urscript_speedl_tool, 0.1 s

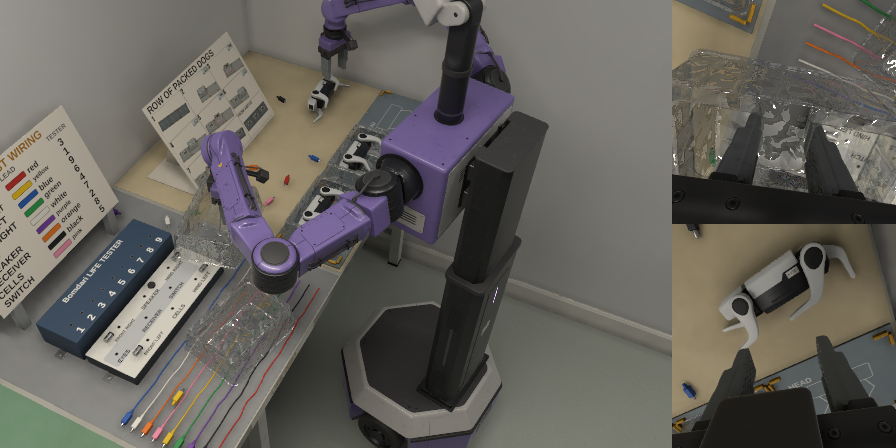R 14 1269 1824, 0 100 0, 69 0 73, 60. L -238 1254 1187, 1 100 -1, -24 0 -97, 41. Base. Camera 1411, 1 74 68, 100 -2 0

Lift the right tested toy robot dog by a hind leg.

speedl(in_tool([0.144, 0.052, 0.004, -0.02, -0.01, 0.29]), a=5) # right
rq_move(93) # right
speedl(in_tool([0.063, -0.233, 0.003, 0.02, 0.01, -0.51]), a=5) # left
rq_move(170) # left
set_base([0.000, 0.000, 0.00])
